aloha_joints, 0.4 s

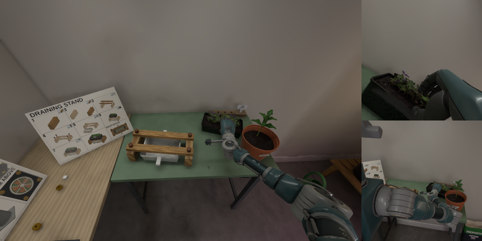R joints 37 42 -58 76 -42 -40 105, 713 -283 94, 69 -15 -71, 69 -14 71, 30, tips 15 25 124, 21 70 125, 4 69 125, -13 70 122, -27 72 110. Torso joints 766. Base. Head -3 43. Camera 136 -9 693, 73 -3 -68, -5 -100 0
[0.639, 0.733, -1.018, 1.330, -0.736, -0.702, 1.841, 0.31, 0.015, 0.025, 0.124, 0.021, 0.070, 0.125, 0.004, 0.069, 0.125, -0.013, 0.070, 0.122, -0.027, 0.072, 0.110, 0.766, 0.000, 0.000, 0.000, -0.050, 0.749]

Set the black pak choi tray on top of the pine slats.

[0.608, 0.707, -1.003, 1.272, -0.855, -0.681, 1.936, 0.31, 0.015, 0.024, 0.124, 0.021, 0.070, 0.125, 0.004, 0.069, 0.125, -0.012, 0.070, 0.122, -0.027, 0.072, 0.110, 0.766, 0.000, 0.000, 0.000, -0.048, 0.749]
